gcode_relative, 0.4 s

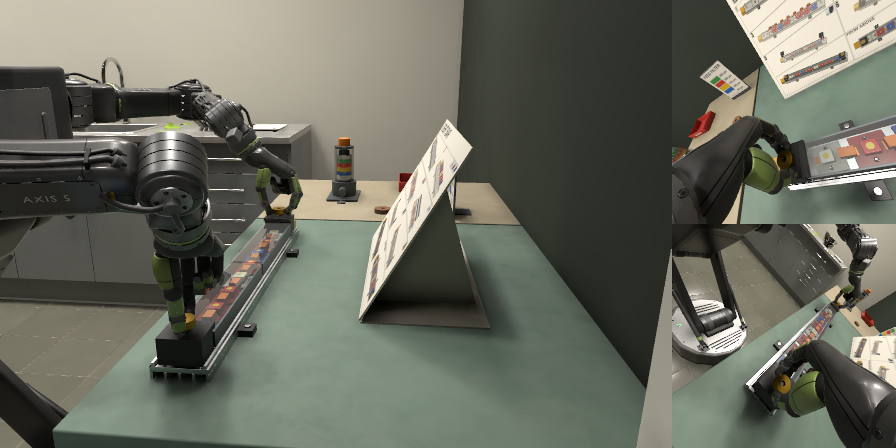R 479 -292 74, -1 -2 -100, -29 96 -2, 24, tips 14 28 125, 25 65 126, 7 69 126, -10 41 66, -21 39 60. L 478 257 72, 0 -1 -100, -96 -29 0, 26, tips 17 -28 124, 23 -68 125, 6 -69 125, -10 -40 66, -21 -40 59. Base. Camera 743 -874 368, -12 95 -28, 99 12 0

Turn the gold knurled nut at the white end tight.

T1 G91 G1 X0.9 Y0.8 Z-1.1 A0.0 B-0.6 C-37.9 S5.7
T1 M100 (thumb) 1.9 15.6 -5.9
T1 M100 (index) -1.8 -11.7 -3.0
T1 M100 (middle) -0.6 -11.2 -4.5
T1 M100 (ring) 0.0 0.0 -2.6
T1 M100 (little) 0.8 -0.4 -2.6
T2 G91 G1 X0.1 Y0.4 Z-1.2 A0.2 B0.1 C-37.8 S5.6
T2 M100 (thumb) 2.2 -17.0 -5.1
T2 M100 (index) -0.8 10.2 -1.8
T2 M100 (middle) 0.1 11.1 -3.0
T2 M100 (ring) 0.1 -0.1 -3.0
T2 M100 (little) 0.7 0.1 -3.5
